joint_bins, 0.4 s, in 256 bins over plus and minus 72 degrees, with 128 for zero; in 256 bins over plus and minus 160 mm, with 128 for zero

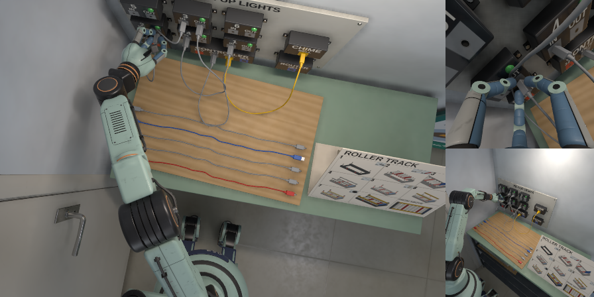R joints -32 39 75 96 -40 79, 710 275 1081, 85 -17 -49, -52 -32 -79, 18, tips 0 -15 145, 16 8 146, -16 8 146. Torso joints 270. Base. Camera 347 27 2015, 8 -1 -100, 17 -98 2

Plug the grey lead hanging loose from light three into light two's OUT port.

128 128 128 128 128 128 53 128 125 130 128 128 129 128 128 129 128 128 128 128
